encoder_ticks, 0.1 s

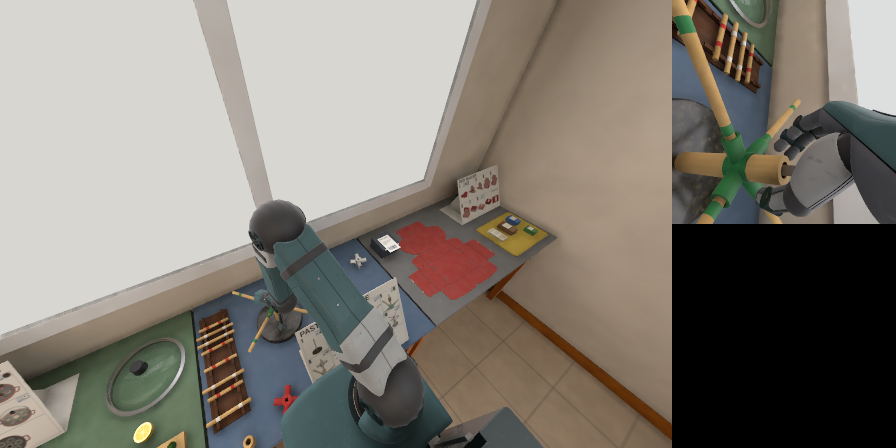R joints -18 48 127 -41 -45, 535 136 191, 40 -32 -86, 62 79 0, 44, tips 15 17 124, 24 76 125, 6 77 126. Torso joints 803. Base. Camera 13 133 1001, 65 -35 -67, -48 -88 0
1849,2590,3490,1579,1537,44,15,17,124,24,76,125,6,77,126,803,0,0,2048

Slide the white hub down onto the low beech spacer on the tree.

1841,2589,3498,1573,1539,44,16,17,124,24,76,125,6,77,125,803,0,0,2048
